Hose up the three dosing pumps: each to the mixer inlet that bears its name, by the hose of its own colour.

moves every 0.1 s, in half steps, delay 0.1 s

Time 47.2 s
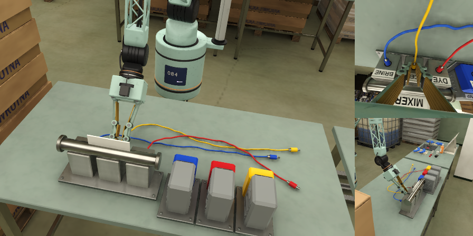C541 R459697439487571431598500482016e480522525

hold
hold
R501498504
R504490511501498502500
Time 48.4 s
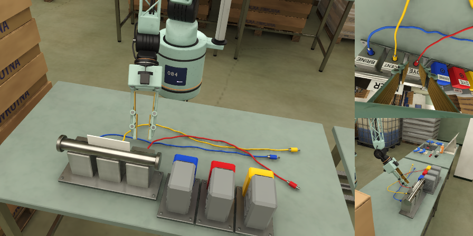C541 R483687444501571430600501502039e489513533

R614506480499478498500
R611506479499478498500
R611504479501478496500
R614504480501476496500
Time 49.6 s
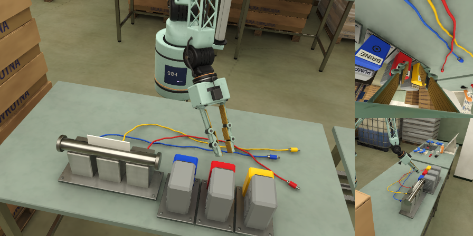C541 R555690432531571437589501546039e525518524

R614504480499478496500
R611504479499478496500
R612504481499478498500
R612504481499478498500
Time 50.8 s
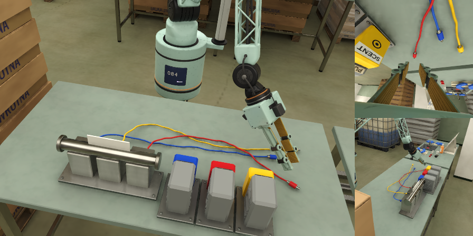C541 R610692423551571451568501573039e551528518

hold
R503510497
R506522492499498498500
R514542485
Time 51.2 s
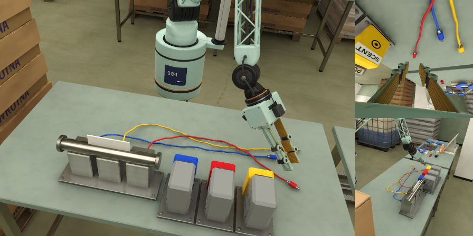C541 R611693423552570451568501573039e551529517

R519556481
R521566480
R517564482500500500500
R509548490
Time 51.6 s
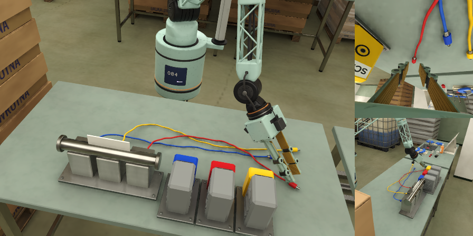C541 R615705419553570452567500574039e555538510

R504530494
R502514499
hold
hold
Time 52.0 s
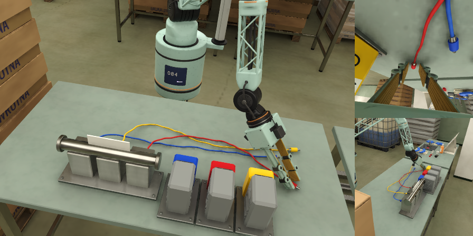C541 R616711417553570452567500574039e556545505

R498500501500500500461
hold
hold
hold
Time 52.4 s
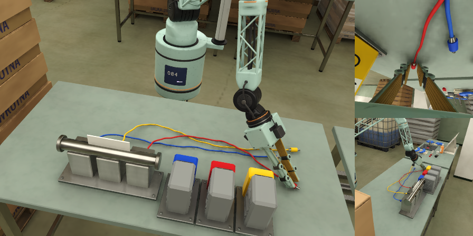C541 R616711418553570452567500574019e556545505

hold
hold
hold
hold
R497486499500502500500
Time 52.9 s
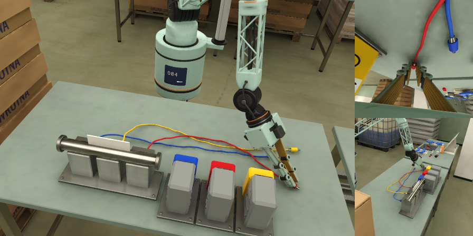C541 R616711418553570452567500574016e556545505

R494470500500508500500
R482448508500516500500
R465438514501526502500
R439444527501534502500
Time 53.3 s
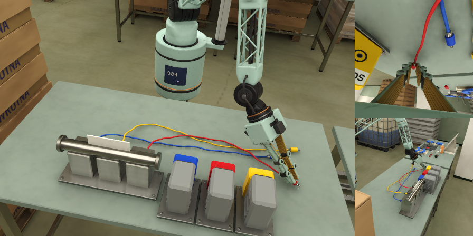C541 R614705418551569449571500570016e556539509

R419464536501538502500
R408482540501540502500
R402490542501540502500
R402490542501540502500
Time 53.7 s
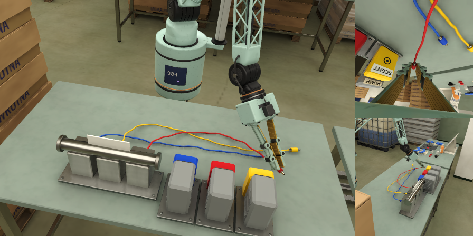C541 R598696425536569438587499549016e554528519

R400492542501540504500
R400492542501542504500
R402492542501542504500
R403492539501542504500
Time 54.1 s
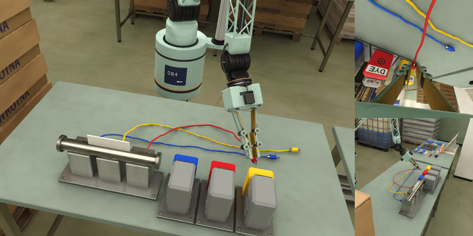C541 R577694434518569430597498523016e551522525

R407496531502542506500
R425510504502540506500
R447524476501536504500
R471526465501526504500
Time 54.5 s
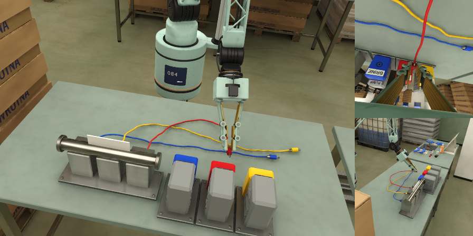C541 R558693439498570428600498496016e551519527

R488518472499516504500
R497508486499508503500
R500506494
hold
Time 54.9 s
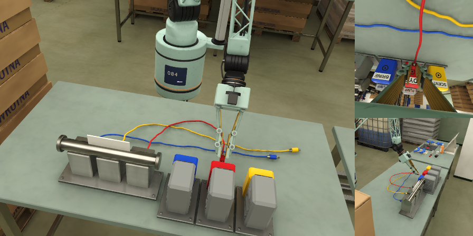C541 R554697434487570430598500482016e554524523

hold
R497500486
R495500474
R492502465
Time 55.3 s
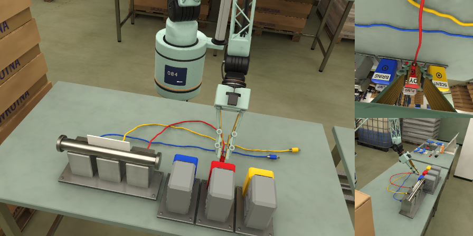C541 R554697433487570430598500482016e554524523

R493500467
R495498472
R496500482
R497500486
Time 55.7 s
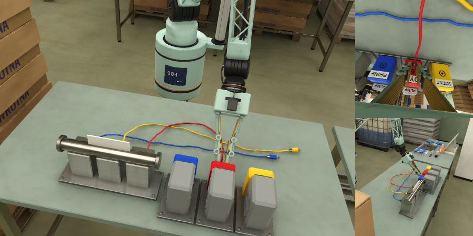C541 R552697426487570430598500482016e552526520

R497500484498500501500
R495500480496500501500
R495500474
R494500470496500499500
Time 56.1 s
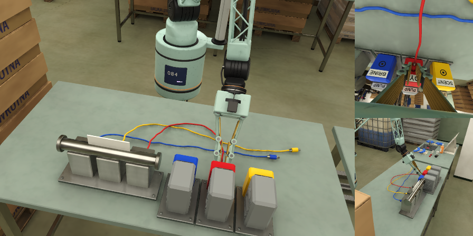C541 R552697423487570430598500482016e552526520

R494498464494500500500
R494498462490498501500
hold
R497498472492500501500
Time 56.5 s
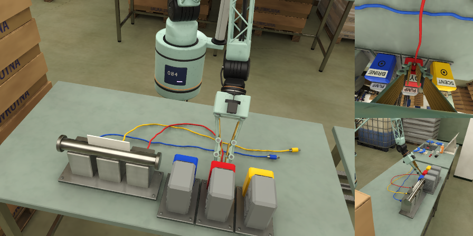C541 R552697423488571431599500483016e551526519

R500500487
R501500497496500501500
R501500504
R500500506
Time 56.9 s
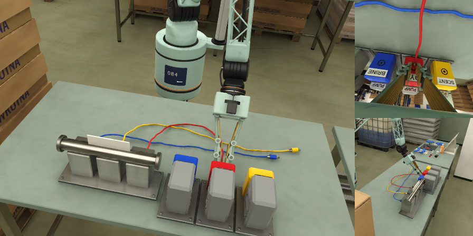C541 R551697422488570429599500483016e551527519

hold
hold
R499500504502502499523
R501500504
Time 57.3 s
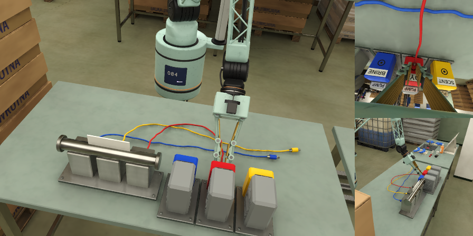C541 R551697422488569429599500483016e551527519

R501500502
R500500500
R501500502
R502498506
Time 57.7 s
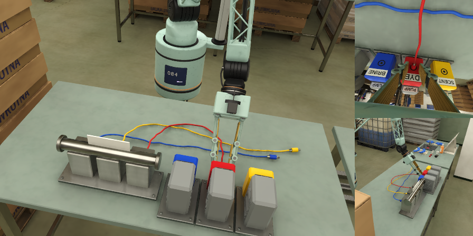C541 R551697422487570430598500482039e551527519

R501490510500496500500
R503482516500492500500
R510468528500484500500
R519460538500476500500
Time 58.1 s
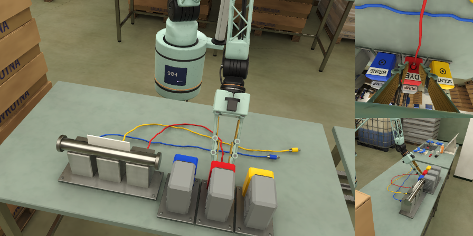C541 R552695424489570429599500485039e550524521

R525466538500470500500
R532480527502464499500
R535492522502462499500
R534496520501460497500
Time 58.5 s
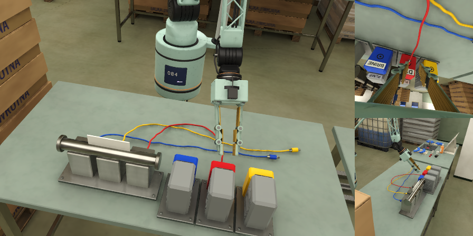C541 R557688431503570428600501506039e545517528

R537502517501460497500
R536506513501460497500
R539504514501460497500
R539504514501460497500
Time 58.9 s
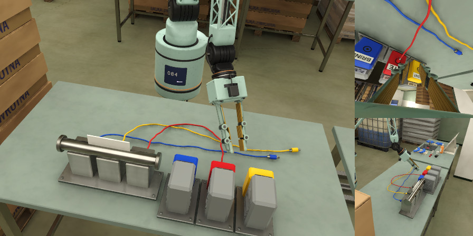C541 R565688435522570432595501533039e539516527

R539506514501460497500
R537506515501460497500
R534506514503460497500
R537504515503460497500
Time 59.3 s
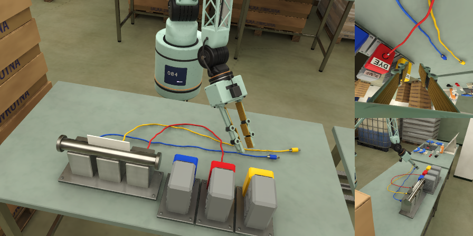C541 R573689438540570441582502557039e534518525

R536504513501460497500
R537504515501460497500
R537506515501460497500
R535506516502462499500
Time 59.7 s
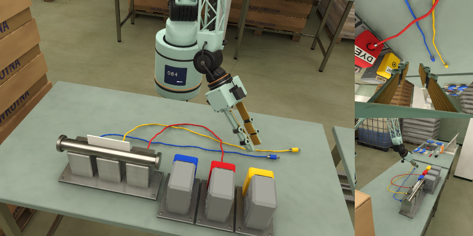C541 R581690442555571455563501578039e530520522

R535504516502462499500
R536504513501460497500
R536506513501460497500
R534506514501462497500
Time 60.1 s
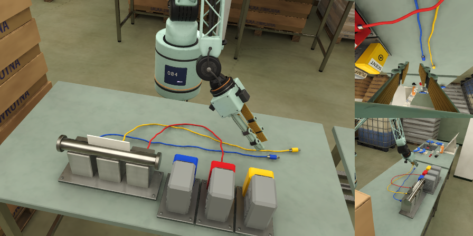C541 R589690445565571472539501592039e529523518

R532502514499466498500
R527504512500470500500
R520504510500478500500
R512502504501488497500
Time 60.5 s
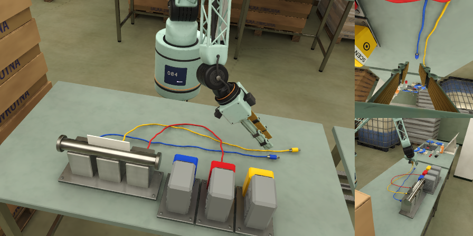C541 R596691448569571490514500599039e531528514

R505498503501494497500
hold
R500500500
hold
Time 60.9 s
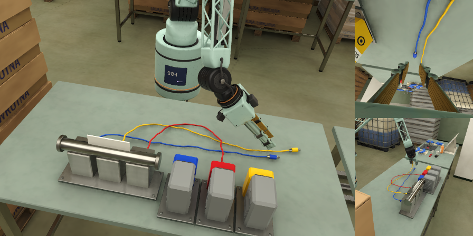C541 R597692449570571495508500600039e531530512

hold
hold
R504510499
R510522499
R518542498
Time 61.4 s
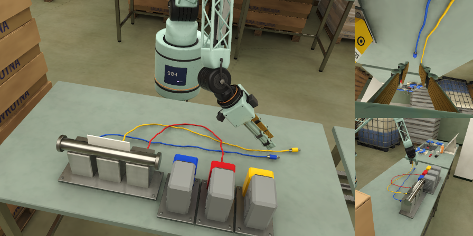C541 R597692449570571495508500600039e531530512

R523558501
R525566498498500501500
R523564499
R515548499
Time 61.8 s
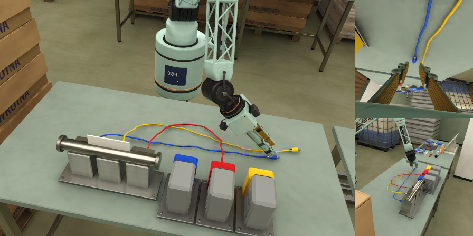C541 R602704448570571495507499600039e535538505

R506530500
R501512502
hold
hold
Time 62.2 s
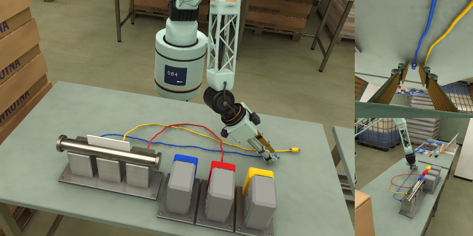C541 R604711448570571495508500600039e537544502

R502500499500500500461
hold
hold
hold
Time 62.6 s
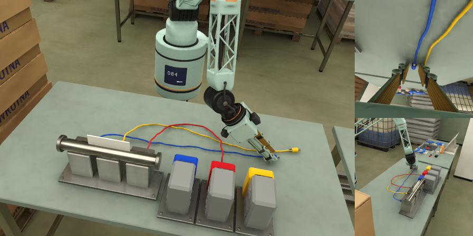C541 R604711448570571494508500600030e537544502

hold
hold
hold
hold
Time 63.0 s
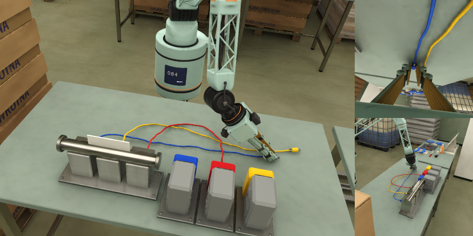C541 R604711448570571494508500600016e537544502

R497488499500504500500
R494474500500510500500
R485456501500518500500
R477448501500526500500
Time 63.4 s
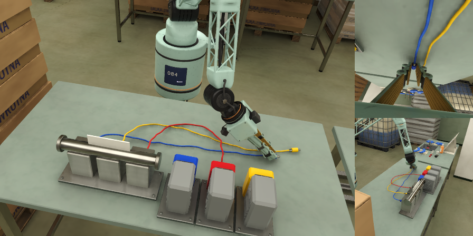C541 R604708448570571492511500599016e537541503

R465448503501530502500
R453456503501534502500
R443470507500536500500
R437480509500536500500
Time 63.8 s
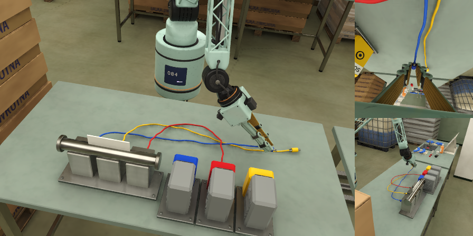C541 R596698449566571476533500594016e534529513

R436488509501536502500
R435488507503536501500
R433488508501538502500
R430490507501538502500
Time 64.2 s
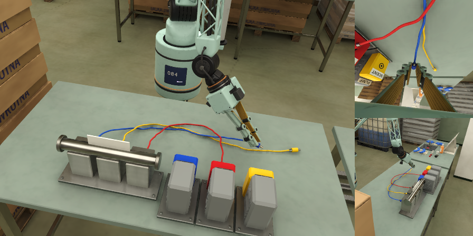C541 R582694450558570459557500582016e529522520

R432492506501538502500
R431494502501538502500
R430494500501538504500
R428494499501538504500
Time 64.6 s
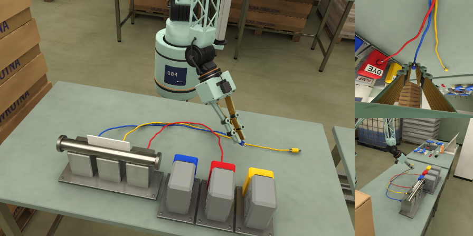C541 R567692452545570445578499563016e527518524

R427496497501538504500
R425500496501538502500
R424500494499540503500
R423500492499540504500
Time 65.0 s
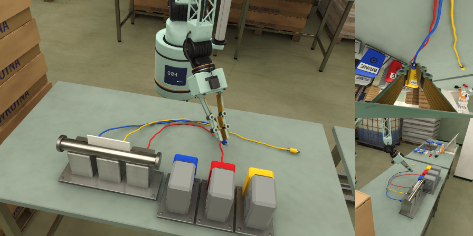C541 R551691451529571436592499540016e525515527

R423500490499540504500
R422502488501540504500
R428506482501540502500
R439510474499538503500
